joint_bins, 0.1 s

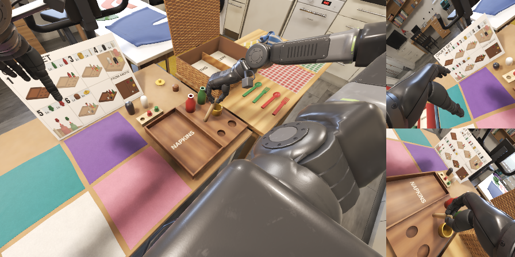R joints 42 111 -65 114 121 -29 -38, 325 -472 155, 0 0 -100, 90 43 0, 6, tips 15 37 124, 23 57 124, 6 60 125, -10 41 57, -22 41 52. L joints 87 1 -57 83 41 -108 61, 532 -53 344, 0 0 -100, -100 0 0, 96, tips 15 12 123, 21 -106 124, 4 -106 125, -13 -107 122, -28 -104 102. Torso joints 289. Base. Head -46 52. Camera 64 -57 610, 40 -44 -80, -72 -70 3

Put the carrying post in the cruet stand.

127 127 129 128 127 128 130 0 128 128 128 128 128 128 128 128 128 127 129 128 128 128 128 128 128 128 128 128 128 128 255 128 128 128 128 128 128 128 128 128 128 128 128 128 128 128 128 128 128 128 128 128
